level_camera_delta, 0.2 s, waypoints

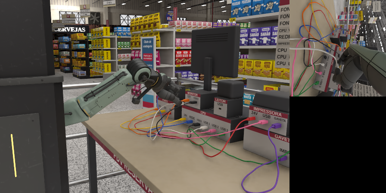R 147 222 1064, 80 60 6, -3 -6 100, 4, tips 22 39 128, 24 70 131, 8 55 75, -13 52 66. Base. Camera 382, 0 18 98, 100 1 0

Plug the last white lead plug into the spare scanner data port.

R501500499500500500496t502509496i502491495m500500500r500499500 B478500502
